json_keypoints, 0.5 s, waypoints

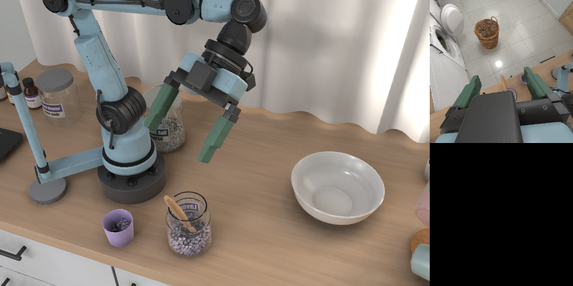R 265 30 329, 26 -67 -69, -88 -46 13, 94. Camera 752 -139 769, -68 32 -66, 43 90 0
{"arm": {"points": [234.6, 110.4, 411.8, 315.2, 56.1, 321.2, 215.3, 3.2, 335.8]}}

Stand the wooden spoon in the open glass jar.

{"done": true}
